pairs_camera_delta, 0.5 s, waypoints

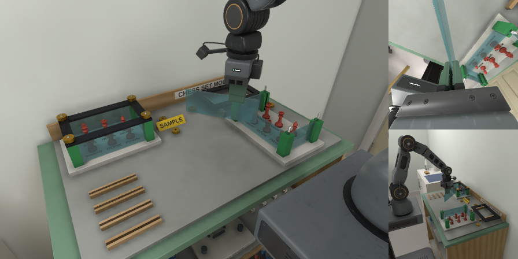R 108 -83 618, 1 81 58, 34 -55 76, 4. Base. Camera 495, -1 -81 -58

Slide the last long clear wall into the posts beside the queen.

position x=+182 y=-51 z=+63 rotation rx=+0.6 ry=+27.3 rz=+19.6 grip=-4 | base forward=+0 left=+0 turn_left=+0.0
